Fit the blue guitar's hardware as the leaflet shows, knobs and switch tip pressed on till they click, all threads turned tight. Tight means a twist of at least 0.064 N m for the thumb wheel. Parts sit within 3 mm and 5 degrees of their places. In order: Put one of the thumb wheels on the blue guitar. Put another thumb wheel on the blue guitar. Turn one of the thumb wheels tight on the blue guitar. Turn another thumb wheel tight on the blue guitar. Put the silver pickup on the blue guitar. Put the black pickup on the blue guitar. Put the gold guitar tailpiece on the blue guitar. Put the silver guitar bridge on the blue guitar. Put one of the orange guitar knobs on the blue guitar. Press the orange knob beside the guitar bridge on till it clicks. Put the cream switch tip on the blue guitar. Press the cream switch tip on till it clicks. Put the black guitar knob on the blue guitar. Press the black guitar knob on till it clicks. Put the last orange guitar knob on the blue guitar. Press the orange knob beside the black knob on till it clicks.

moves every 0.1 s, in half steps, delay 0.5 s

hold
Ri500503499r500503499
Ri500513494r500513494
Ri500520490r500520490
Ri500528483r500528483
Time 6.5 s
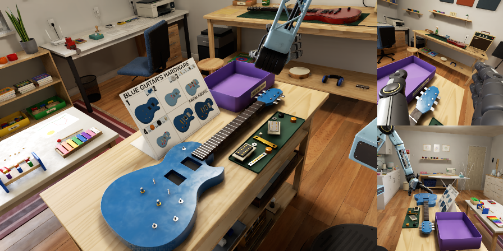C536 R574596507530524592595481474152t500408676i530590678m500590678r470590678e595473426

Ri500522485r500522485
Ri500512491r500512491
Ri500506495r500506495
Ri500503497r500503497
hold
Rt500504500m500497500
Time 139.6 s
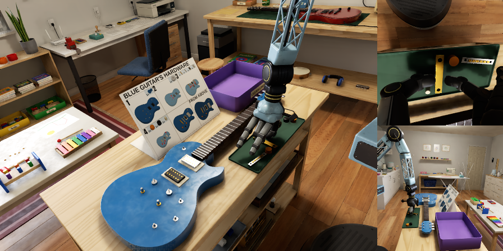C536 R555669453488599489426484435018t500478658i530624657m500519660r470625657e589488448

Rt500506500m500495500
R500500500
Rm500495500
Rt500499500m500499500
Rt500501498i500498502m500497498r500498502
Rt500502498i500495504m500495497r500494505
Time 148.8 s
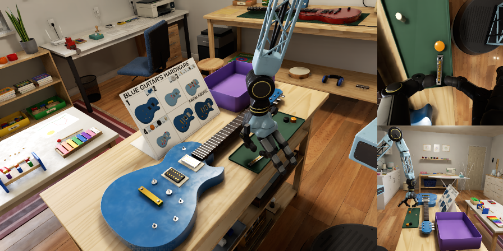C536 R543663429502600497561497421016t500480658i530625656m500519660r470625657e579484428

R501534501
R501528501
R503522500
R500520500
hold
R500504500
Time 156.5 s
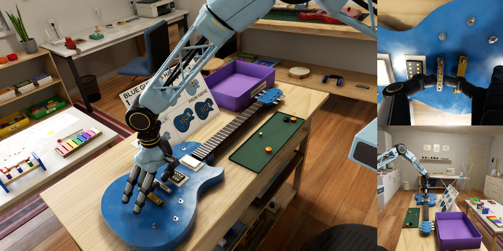C536 R457656396499600500433499426012t500481658i530622660m500516660r470620661e545511387

R617500578501494499500i500503497
R617500575500492497500
R616500576499492499500i500505496e552462549
R616498579499492499500i500505496
R617498575499492499500
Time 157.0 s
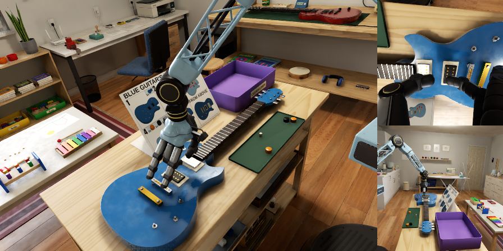C536 R480646412498600499435498424023t500476658i530620661m500522660r470624657e559493396

R617500575500492497500
R616500576499492499500
R616500576499494499500
R617500578499494499500e558482549
R617500578501492499500e558484547
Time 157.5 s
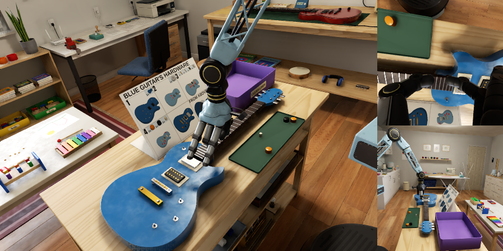C536 R511646432498600499440498420024t500475658i530622659m500522660r470624657e574482409

R615500575501492499500e561486549
R613500573500492500500e558488547
R610500574499494499500e555492541
R607502571500496497500
R608506571500496497500
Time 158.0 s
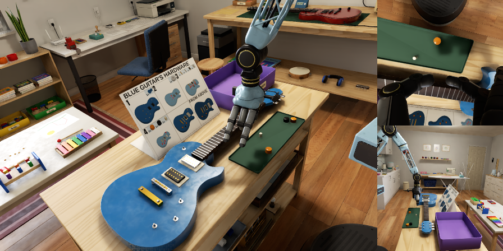C536 R541646451498600498446497416024t500475658i530625657m500522660r470624657e590476424

R607514571500496500500
R603528566
R585548554
R559558540501500499500
R533552521
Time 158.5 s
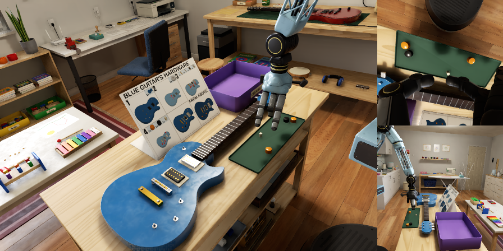C536 R570647470498600497451497413024t500475658i530625657m500522660r470624657e606473437

R511538508
R501522501501500499500
R500512500
R500504500
hold
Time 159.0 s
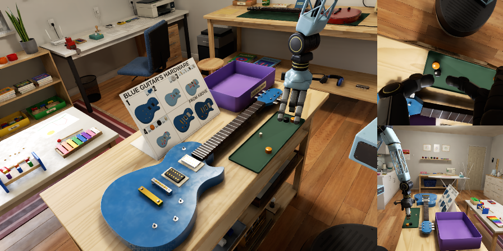C536 R593655485498600497453496412024t500475658i530625657m500522660r470624657e617478454

hold
hold
hold
R497516500
R496532499
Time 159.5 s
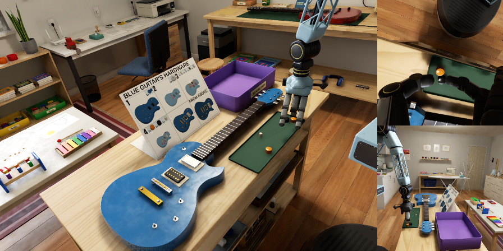C536 R595661487499600497453497412024t500475658i530625657m500522660r470624657e615482459

R496536499
R497528500
R500522500
R500518500
R501512499
hold
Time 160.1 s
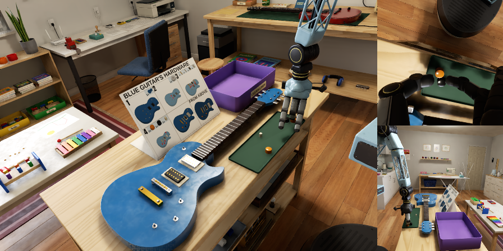C536 R594666486499600497453497412024t500475658i530625657m500522660r470624657e614485461

R500500500
Rt500502500m500498500
Rt500505500m500495500
Rm500495500
Rt500504500m500495500
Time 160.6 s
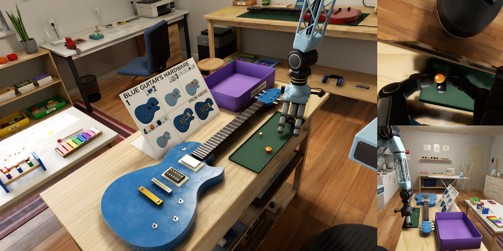C536 R594670486499600497453497412024t500475658i530625657m500522660r470624657e611489465

Rt500499500i500499500m500498499
Rt500501498i500496503m500495497r500495504
Ri500493506r500493506
Rt500503498i500492506m500495498r500492506
Ri500492506r500492506
Ri500492506r500492506
Ri500492505r500492505
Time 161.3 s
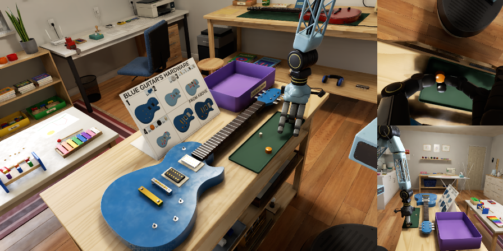C536 R594670486499600497453497412018t500478658i530624658m500519661r470624657e611489465

R500494500i500492505r500492505
R499470499i500492505r500492505e507476476
R496440496i500493504r500493504e514454452
R480414480i500494504r500494503e514436424
R458404463e507432405
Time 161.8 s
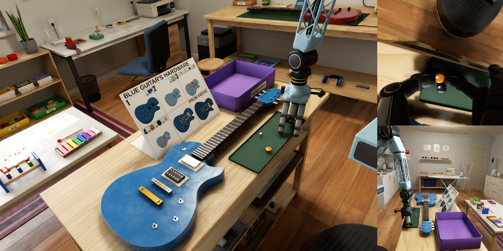C536 R594670486499600497453497412017t500477658i530613666m500518660r470612667e611489465

R429420441e487446402
R411444422
R400472414499502499500e465482439
R397486411499504501500e469494466
R397496411499506501500e472502483
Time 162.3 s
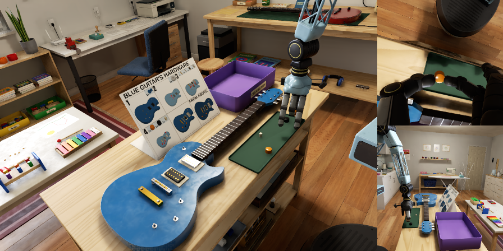C536 R591657484498600498453497412017t500477658i530602673m500518660r470601673e614481456

R395500409499506501500e470508490
R397502411499508501500e462512484
R401500412499508501500e450510470
R400500411499508501500
R398500410499508501500
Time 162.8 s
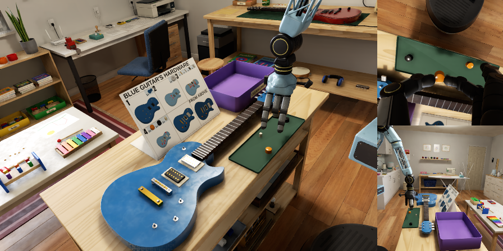C536 R568646464499600498451497413017t500477658i530601674m500518660r470600673e607472436

R397500411499506501500
R398500410499506501500
R398500410499508501500
R395500410499508501500
R398500410499508501500
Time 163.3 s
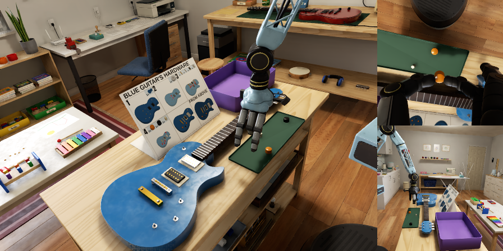C536 R541646440499600498445497416017t500477658i530601674m500518660r470600673e595474429

R397498411499506501500
R398500410501506501500e445530439
R398500410501508501500e446534438
R398502410499508501500e448538442
R400502414499506501500e448542448
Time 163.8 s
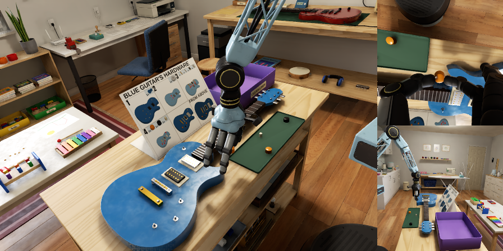C536 R514646417499600497440497420017t500477658i530601674m500518660r470600673e580479416

R408508422500504503500
R422512431500504503500
R450518456
R477522480
R494518494
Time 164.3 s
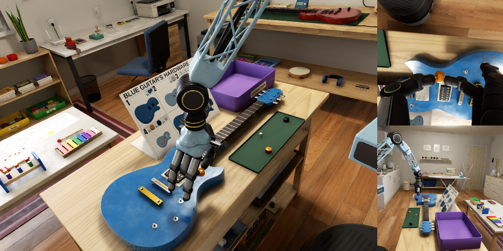C536 R488647394499600498434497425017t500477658i530601674m500518660r470600673e565488401

R497510497
hold
hold
hold
hold
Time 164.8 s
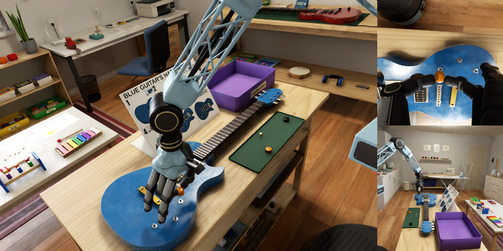C536 R474651381498600498433497426017t500477658i530601674m500518660r470600673e555498392

hold
R499508501503502500500
R496516501504502501500
R497522500
R500522500
R501520501
R500518500
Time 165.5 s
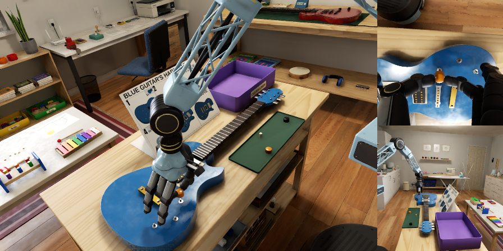C536 R473652381498600498433497426017t500477658i530601674m500518660r470600673e554499392

R500516500
R501514501
R501508501
hold
hold
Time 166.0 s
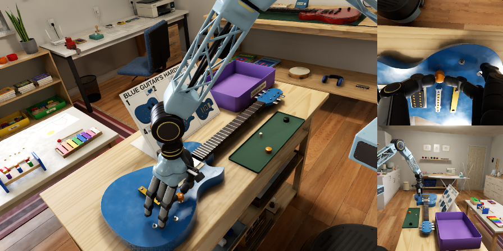C536 R473657381497600500432498427017t500477658i530601674m500518660r470600673e552502391

Rt500502499m500498499
Rt500499500m500499500
Rm500501500
hold
Rt500498500m500502500
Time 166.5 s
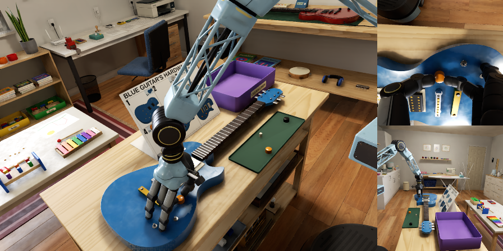C536 R473660381497600500432498427017t500478658i530601674m500518660r470600673e550503391

hold
R500494500497500500500
R503480500493500501500t500501500
R503474500492500503500t500501500i500511493m500501500r500511494
R503482500i500516490r500515491
Rt500504500i500522484m500496500r500522484
R500502500t500505500m500495500r500516488
Rm500495500
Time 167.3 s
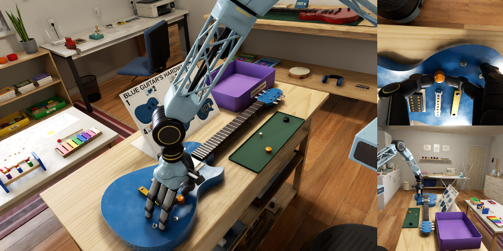C536 R473659381497600498432497427022t500475658i530601674m500520660r470600673e550503391

R501502501t500504500m500495500
Rt500503500m500495500
R500502500t500503500m500495500
R500506500t500504500m500495500
R500516500t500504500m500495500
